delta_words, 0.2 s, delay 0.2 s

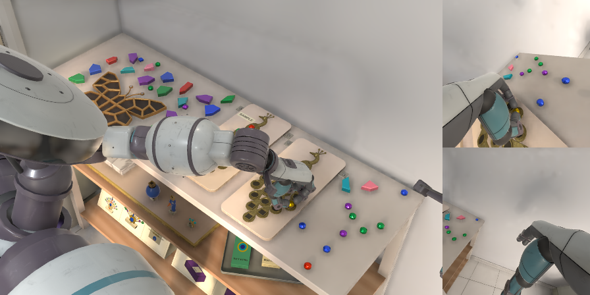R 450 819 580, 0 100 0, 77 0 64, 119, tips 21 -14 152, 30 130 154, 6 130 155. L 170 1064 900, 0 100 0, -90 0 -43, 3, tips 24 -40 133, 27 -72 136, 9 -56 78. Base. Camera 1083, -1 69 72, 100 1 0

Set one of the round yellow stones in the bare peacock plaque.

R right 1 down 1 away 1 tipaway 0 L down 12 tipaway 0 close 3t501490496i501508496m500500500 B500500500
